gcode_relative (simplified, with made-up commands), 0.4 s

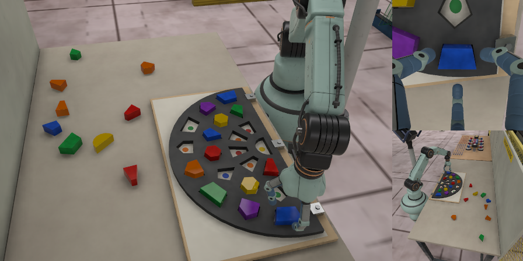R 241 536 69, 0 -4 -100, -77 64 -2, 70, tips 0 -43 147, 38 22 147, -37 21 147. Base. Camera 583 918 742, -19 -70 -69, -97 24 2

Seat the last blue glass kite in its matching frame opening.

G91 G1 X44.6 Y-32.3 Z7.3 A1.4 B-3.5 C-13.9 S45.1
M100 (thumb) 0.0 11.4 -0.8
M100 (index) -10.0 -5.6 -0.8
M100 (middle) 10.1 -5.5 -0.8
